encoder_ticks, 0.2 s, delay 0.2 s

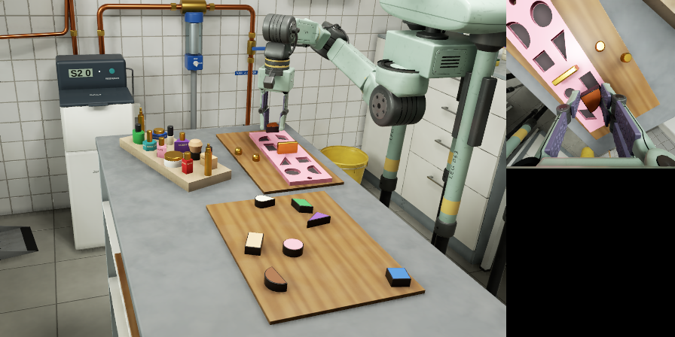R joints 89 104 -64 130 -62 100 -7, 527 -111 90, 0 1 -100, 80 -60 -1, 34. Torso joints 578. Base. Camera 1038 1103 545, -32 -85 -41, -94 33 5
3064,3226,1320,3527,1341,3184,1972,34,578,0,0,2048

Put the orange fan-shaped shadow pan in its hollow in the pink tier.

3138,3211,1262,3515,1283,3164,1813,26,578,0,0,2048
